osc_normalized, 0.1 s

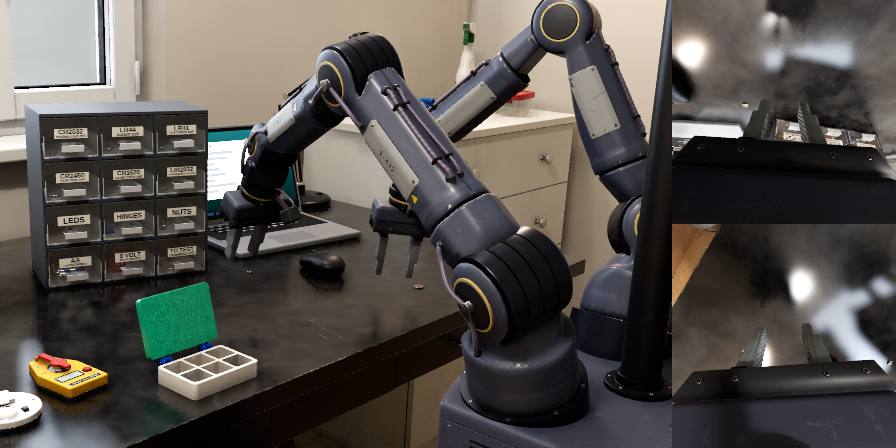R 477 -114 59, 16 1 -99, 63 77 11, 45. L 672 74 87, 43 -9 -90, 20 98 -1, 36. Camera -430 1077 516, 64 -73 -25, -74 -67 4

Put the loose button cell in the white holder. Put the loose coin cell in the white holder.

[0.014, -0.140, -0.007, -0.081, -0.048, 0.058, 0.19, 0.090, -0.106, -0.037, -0.003, -0.021, -0.015, 0.35]
